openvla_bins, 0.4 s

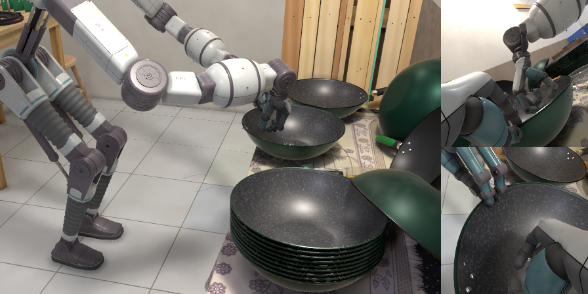R 162 -51 1680, -39 85 35, 65 -2 76, 7, tips 24 38 133, 26 77 135, 9 54 93. L 155 -156 1811, 35 92 -16, -42 31 86, 0, tips 22 -54 151, 30 -71 153, 6 -72 154. Base. Camera 1347, 2 -89 -46

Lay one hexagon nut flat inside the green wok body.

145 138 130 138 184 140 15 128 128 128 128 128 128 128 128 128 128 128 128 128 128 128 0 128 128 128 128 128 128 128 128 128 128 128 128
